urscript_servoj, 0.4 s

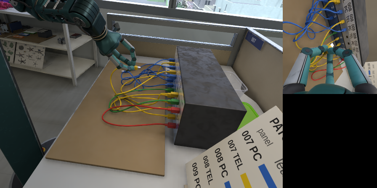R joints 66 -20 115 40 -97 13, 308 -187 156, 63 -37 -68, -13 -92 37, 5, tips 0 -15 152, 1 1 148, -13 8 152. Torso joints 800. Base. Camera -40 -687 442, 52 64 -57, 81 -59 7
servoj([1.1578, -0.3411, 2.0049, 0.7046, -1.6984, 0.2338])
rq_move(247)
set_thumb([0.000, -0.015, 0.152])
set_index([0.001, 0.001, 0.148])
set_middle([-0.013, 0.008, 0.152])
set_torso([0.800])
set_base([0.000, 0.000, 0.0000])

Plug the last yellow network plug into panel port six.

servoj([0.9860, -0.1109, 1.7868, 0.6681, -1.4569, 0.5448])
rq_move(255)
set_thumb([0.000, -0.004, 0.146])
set_index([-0.004, -0.002, 0.144])
set_middle([0.001, -0.001, 0.143])
set_base([0.000, 0.000, -0.0002])
